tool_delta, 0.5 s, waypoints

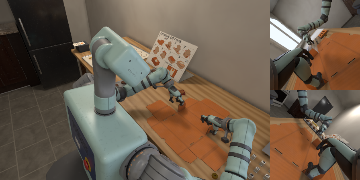R 364 675 569, -13 96 26, -47 -30 83, 30, tips 13 10 91, 13 69 91, 5 37 63. L 247 675 740, 19 96 -22, -60 29 74, 30, tips 12 -10 91, 13 -69 91, 5 -37 63. Base. Camera 757, 0 61 79, 100 0 0

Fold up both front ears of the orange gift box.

R611445496495501500499t499500500i500501500m500500500 L612555497506501500500t500500499i500500500m500500500 B500500500
